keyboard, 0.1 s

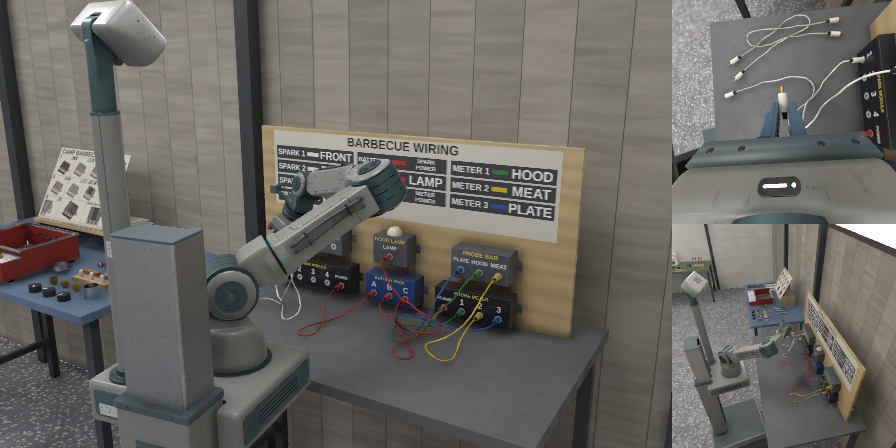R -177 563 1793, -45 84 29, 55 0 84, 12. Camera 773, 0 27 96, 100 2 0

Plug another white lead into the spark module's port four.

> d9 f6 w10 e7 x12
